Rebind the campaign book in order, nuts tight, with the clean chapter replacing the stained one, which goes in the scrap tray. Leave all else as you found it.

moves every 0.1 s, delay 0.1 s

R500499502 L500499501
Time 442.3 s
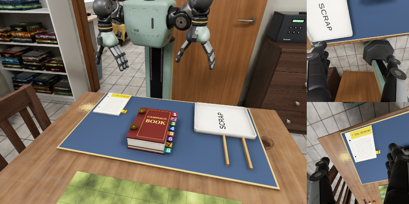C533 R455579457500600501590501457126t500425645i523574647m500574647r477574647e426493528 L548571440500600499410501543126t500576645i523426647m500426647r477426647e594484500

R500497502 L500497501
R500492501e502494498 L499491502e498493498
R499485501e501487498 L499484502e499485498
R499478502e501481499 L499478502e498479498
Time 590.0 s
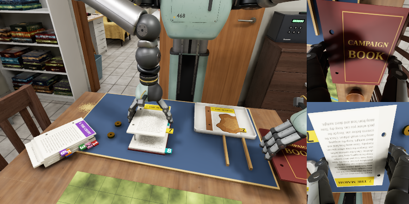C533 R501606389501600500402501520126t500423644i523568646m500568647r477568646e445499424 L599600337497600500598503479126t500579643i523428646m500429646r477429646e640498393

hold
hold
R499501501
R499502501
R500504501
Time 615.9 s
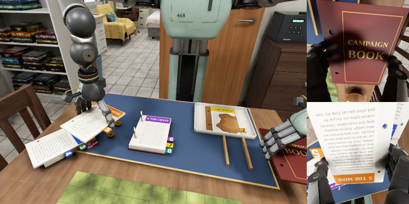C533 R453601384498600500418498558126t500424644i523568646m500568646r477568647e425499443 L599600337497600500598503479126t500579644i523428646m500429646r477428646e640497393

R561499510500486500500
R561499511500486499500
R559499510500486499500e530499473
R553501509500487500500e532497474
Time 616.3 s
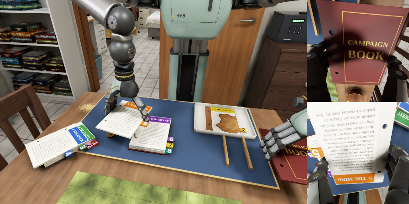C533 R483601389498600501407498536126t500424644i523568646m500568646r477568647e434499433 L599600337497600500598503479126t500579644i523428646m500429646r477428646e640498393

R544503508500489500500
R526508505500494499500
R509512502
R500509502
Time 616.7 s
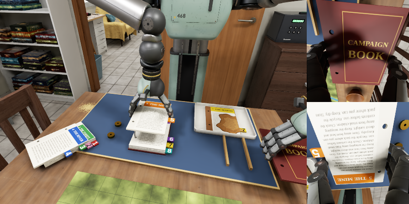C533 R502603391497600500402497521126t500424644i523568646m500568646r477568647e446499424 L600600337496600500598504479126t500579644i523428646m500429646r477428646e640498393

hold
hold
R500499501
hold
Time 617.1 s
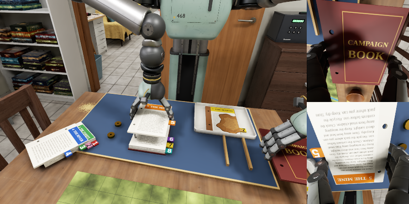C533 R502606392498600501402498521126t500424644i523568646m500568646r477568647e446501423 L599600337497600500598503479126t500579644i523428646m500429646r477428646e640498393

R500501501499500499500
R499503501
R499504501499499499500
R499504501
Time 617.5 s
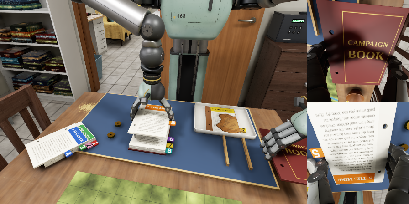C533 R502607391499600500402499521126t500424644i523568646m500568646r477568647e445501424 L600600337497600500598503479126t500579644i523428646m500429646r477428646e640498393

hold
hold
hold
R500502501i500490502m500490502r500491502
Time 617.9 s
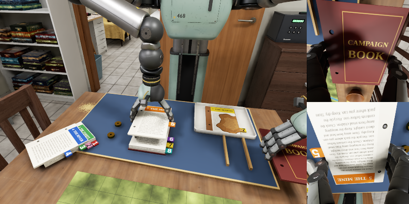C533 R502608391500600499402500520126t500424644i523568646m500568646r477568647e445502424 L600600337497600500598503479126t500579644i523428646m500429646r477428646e640498393

R500508501
R500514501
R500519501
R500519501
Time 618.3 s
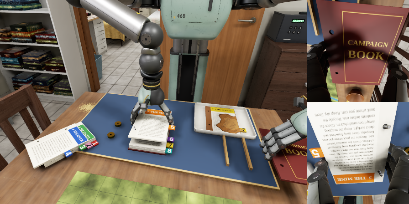C533 R502613391499600499402500521126t500424644i523568646m500568646r477568647e445504423 L600600337497600500598503479126t500579644i523428646m500429646r477428646e640498393

R500514501
R500508501
hold
hold
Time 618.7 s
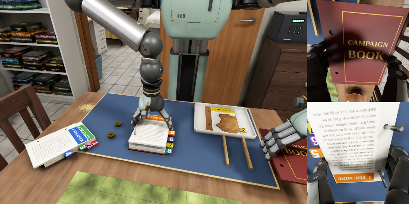C533 R502618391500600499402500521126t500424644i523568646m500568646r477568647e446509422 L599600337497600500598503479126t500579644i523428646m500429646r477428646e640498393

hold
Rt500507503i500495501m500495501r500496501
Rt500499500i500500501m500500501r500500501
R500498501i500501500m500501500r500501500
hold
Rt500499500i500501500m500501500r500501500
R500498501
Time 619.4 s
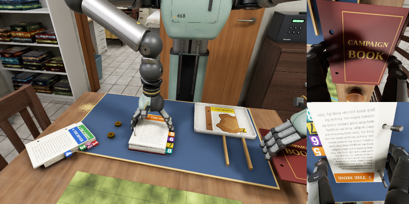C533 R502618391500600499402500521126t500422644i523569646m500569646r477569647e446509422 L600600337497600500598503479126t500579644i523428646m500429646r477428646e640498393

R500491501t500496497i500505500m500505500r500505500
R500482501t500494496i500510497m500510497r500509497
R501471498500501500500t500491494i500512495m500512495r500511495
R501464494501501501500t500489493i500512494m500512494r500511493
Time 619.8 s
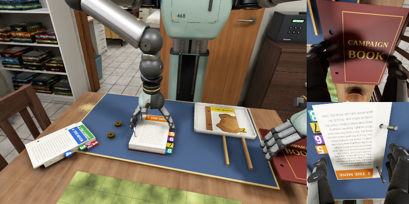C533 R503614391500600499402500520126t500419642i523575645m500575645r477575646e446506423 L600600337497600500598503479126t500579644i523428646m500429646r477428646e640498393

R501469493t500492494i500509495m500509495r500509494
R501478495t500496497i500505497m500505497
R500489498t500500499
Rt500501500
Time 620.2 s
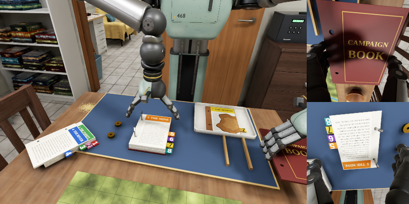C533 R503602388499600500402499521126t500410636i523587639m500587639r477586639e446499423 L600600337497600500598503479126t500579644i523428646m500429646r477428646e640498393

Rt500501501
hold
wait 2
R499498501
R496494501500501500500
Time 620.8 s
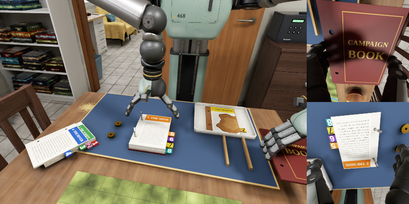C533 R503601388499600500402499521126t500411637i523587639m500587639r477587638e446499423 L600600337497600500598503479126t500579644i523428646m500429646r477428646e640498393

R489492500500503500500
R474495498500506500500
R458500496500509500500
R446502495500512500500e474500521
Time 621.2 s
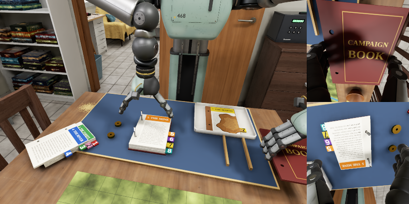C533 R495599387499600500404498528126t500411637i523587639m500587639r477587638e443498426 L600600337496600500598504479126t500579644i523428646m500429646r477428646e640498393

R439503494500514500500e474500523
R438502494500514500500
R439503495500514501500
R439504494500514501500
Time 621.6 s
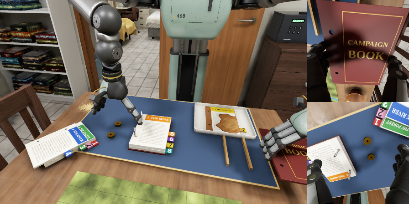C533 R469600384499600501412499547126t500411637i523587639m500587639r477587638e430498437 L599600337497600500598503479126t500579644i523428646m500429646r477428646e640498393

R439506493500514501500
R441511494499514500500
R442516495499514500500
R447517495500512501500
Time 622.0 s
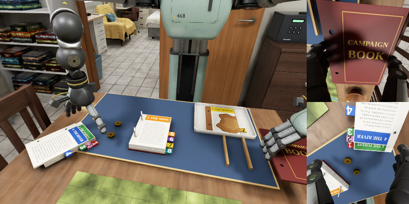C533 R442605381499600501424499565126t500411637i523587639m500587639r477587638e423501445 L599600337497600500598503479126t500579644i523428646m500429646r477428646e640498393

R456515495500510501500e503508495
R469511497499507501500
R480507499499505501500
R491502500
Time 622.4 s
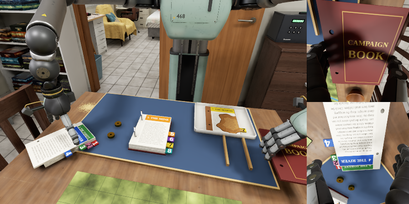C533 R426611379499600501433498574126t500411637i523587639m500587639r477587638e423505445 L599600337497600500598503479126t500579644i523428646m500429646r477428646e640498393

hold
hold
hold
R501499501
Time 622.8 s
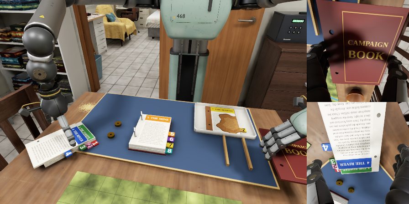C533 R423612379498600501434498575126t500411637i523587639m500587639r477587638e423506445 L599600337497600500598503479126t500579644i523428646m500429646r477428646e640498393

hold
R502499501
hold
hold
hold
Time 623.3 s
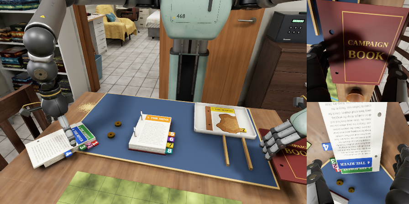C533 R423612378498600501434498575126t500411637i523587639m500587639r477587638e423506445 L599600337497600500598503479126t500579644i523428646m500429646r477428646e640498393

R501504501500501500500t500504503i500495503m500495503r500497502
R501510501t500507505i500492505m500492505r500494504
R501516501t500510507i500489507m500489507r500491507
R501519501t500512507i500488506m500488506r500489507
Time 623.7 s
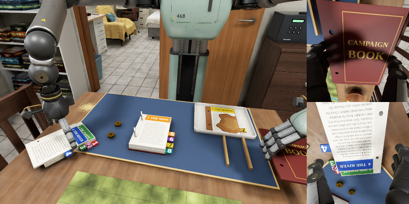C533 R424614378498600501435498576126t500414639i523584641m500584641r477585640e423507444 L599600337497600500598503479126t500579644i523428646m500429646r477428646e640498393

R501516501t500513505i500488504m500488504r500488505
R501510501t500513502i500488501m500488501r500488502
R501504501i500499500m500499500r500489500
Rt500497499i500499501m500499501r500500501
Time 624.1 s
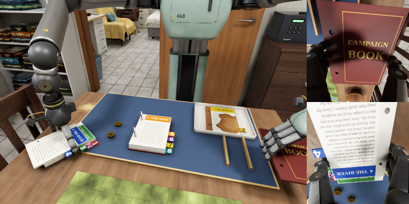C533 R424621378498600501435498576126t500426644i523570646m500571646r477571646e424511443 L599600337497600500598503479126t500579644i523428646m500429646r477428646e640498393

Rt500503503i500495503m500495503r500498503
R500500502t500509505i500491504m500491504r500494504
Rt500512505i500492503m500492503
R500499502t500515506i500490502m500490502r500490502
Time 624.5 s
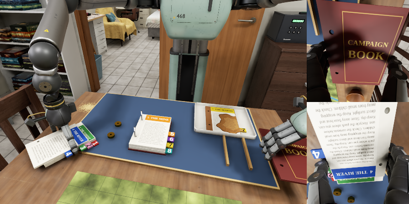C533 R424621379498600501435498576126t500425645i523571647m500571647r477572647e424511443 L599600337497600500598503479126t500579644i523428646m500429646r477428646e640498393

R500493502t500515505r500491501
R502484502i500491501r500492501
R510476504500498500500i500493501m500492501r500494501
R521470506500496500500
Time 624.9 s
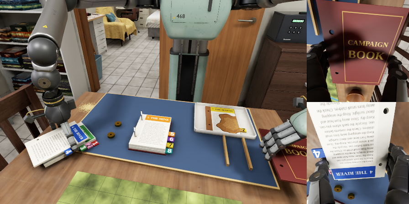C533 R424617379499600501435498576126t500425645i523569647m500569647r477570647e423510444 L599600337497600500598503479126t500579644i523428646m500429646r477428646e640498393

R535468509500492500500
R547468511500489500500i500491502r500492502
R555475512501488500500
R558484513501487500500e509489489
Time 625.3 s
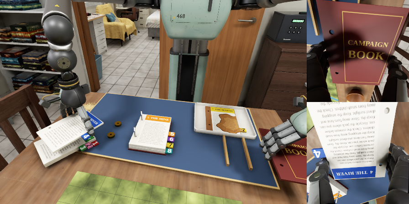C533 R441604383498600501425498567126t500425645i523569646m500570646r477570646e421503447 L599600337497600500598503479126t500579644i523428646m500429646r477428646e640498393

R560492513500486500500e512492485
R561497514500485500500e515496481
R562499515500485499500e518499478
R561499514500486499500e521499476
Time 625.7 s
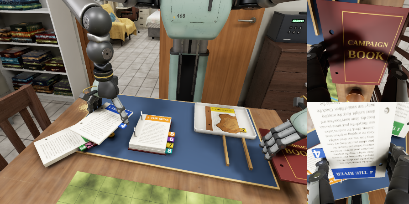C533 R467601388498600501413498549126t500425645i523569646m500569646r477570646e426499442 L599600337497600500598503479126t500579644i523428646m500429646r477428646e640498393

R561499514500486500500e527500472
R561499514500486500500e531499471
R555500513500487499500
R545502511500489500500
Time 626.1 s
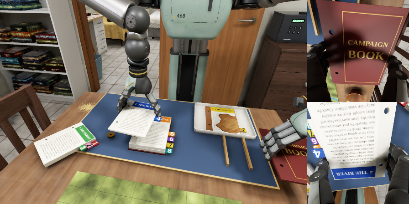C533 R494601394498600500404498529126t500425645i523569646m500569646r477570646e437498431 L599600337497600500598503479126t500579644i523428646m500429646r477428646e640498393

R527508507500494500500
R510513504500498499500
R500509501
R498503501
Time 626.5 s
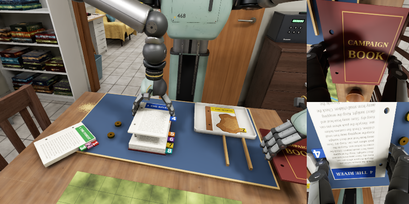C533 R504606396498600501402498521126t500425645i523569646m500569646r477570646e445501424 L600600337496600500598503479126t500579644i523428646m500429646r477428646e640498393

hold
hold
hold
hold
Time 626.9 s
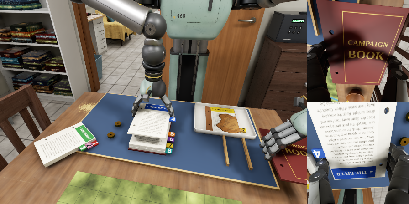C533 R504606396498600501402498521126t500425645i523569646m500569646r477570646e445501424 L600600337497600500598503479126t500579644i523428646m500429646r477428646e640498393

R499498500
R498498500
R499499501
hold
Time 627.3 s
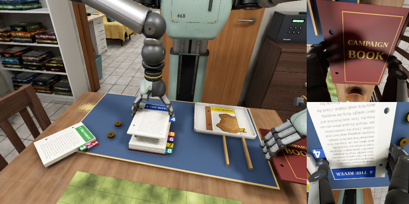C533 R503606396498600500402498521126t500425645i523569646m500569646r477570646e445501424 L600600337497600500598503479126t500579644i523428646m500429646r477428646e640498393

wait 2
R500500501499500500500
R500501502497500499500
R500502502497500499500
R500504502498500499500t500514505m500491503
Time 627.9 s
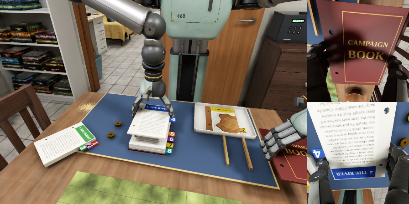C533 R503606396499600499402499521126t500425645i523569646m500569646r477570646e444502425 L600600337497600500598503479126t500579644i523428646m500429646r477428646e640498393

R500503501
hold
hold
hold
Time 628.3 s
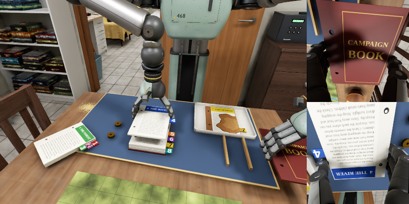C533 R504608396500600497402500521126t500425645i523569646m500569646r477569646e443503425 L600600337497600500598503479126t500579644i523428646m500429646r477428646e640498393

R500502501
R499507501
R499512501
R500516501
R500516501
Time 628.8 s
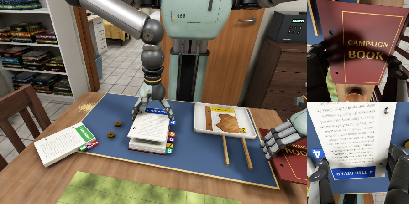C533 R503611396500600497402500521126t500425645i523569646m500569646r477569646e444505424 L600600337497600500598503479126t500579644i523428646m500429646r477428646e640498393

R500512502
R500506502
R500502501
hold
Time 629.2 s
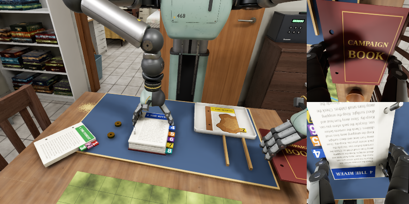C533 R504617396500600497402500521126t500425645i523569646m500569646r477569646e444508424 L599600337497600500598503479126t500579644i523428646m500429646r477428646e640498393

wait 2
Rt500507502i500495501m500495501r500496501
R500498501t500499500i500500501m500500501r500500501
Ri500501500m500501500r500501500
R500497501i500501500m500501500
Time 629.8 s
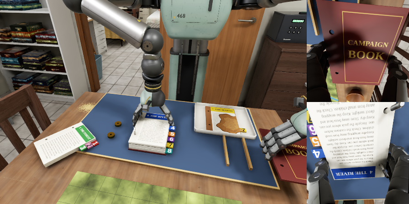C533 R504617396500600497402500521126t500423644i523569646m500570646r477570646e444509424 L600600337497600500598503479126t500579644i523428646m500429646r477428646e640498393

R500492501t500500499i500501500m500501500r500501500
R500484501t500499499i500502500m500502500r500502500
R499472501t500495497i500506499m500506499r500506499
R496464501t500492495i500510496m500510496r500509496
